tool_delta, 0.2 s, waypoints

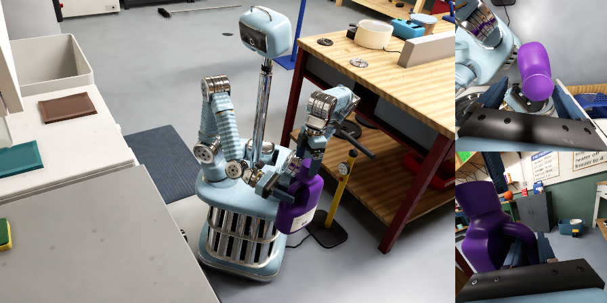R 272 872 846, 84 2 -54, -54 1 -84, 27. L 309 769 905, -1 100 -3, 26 -3 -97, 90. Camera 845, 4 63 78, 100 -6 0

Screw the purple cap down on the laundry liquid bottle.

R503500499500501504473 L517511469494497500504
